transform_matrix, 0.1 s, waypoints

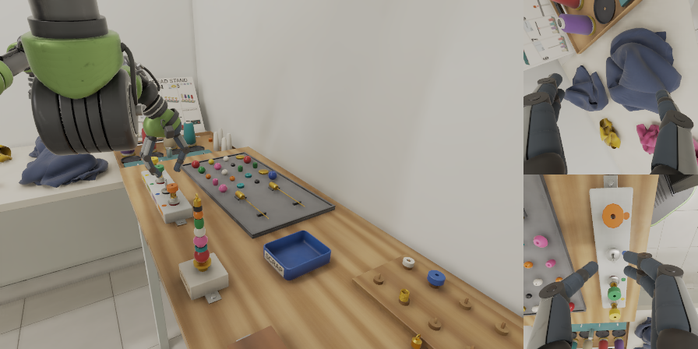R 438 -13 101, -2 1 -100, -84 55 2, 35, tips 0 -26 146, 12 26 147, -12 26 147. L 521 467 148, 49 27 -83, -80 -25 -55, 126, tips 0 75 145, 12 -74 147, -12 -74 147. Base. Camera -157 -542 419, 84 37 -40, 41 -91 1
right matrix: -0.549 -0.836 -0.019 0.438 -0.836 0.549 0.008 -0.013 0.004 0.020 -1.000 0.101; gripper: 0.035; thumb: 0.000 -0.026 0.146; index: 0.012 0.026 0.147; middle: -0.012 0.026 0.147
left matrix: 0.356 -0.796 0.490 0.521 -0.930 -0.249 0.271 0.467 -0.094 -0.552 -0.829 0.148; gripper: 0.126; thumb: 0.000 0.075 0.145; index: 0.012 -0.074 0.147; middle: -0.012 -0.074 0.147
base: 0.000 0.000 0.000

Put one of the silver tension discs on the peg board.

right matrix: -0.544 -0.839 -0.018 0.436 -0.839 0.543 0.015 -0.001 -0.003 0.024 -1.000 0.068; gripper: 0.034
left matrix: 0.355 -0.795 0.492 0.521 -0.930 -0.247 0.273 0.467 -0.095 -0.554 -0.827 0.148
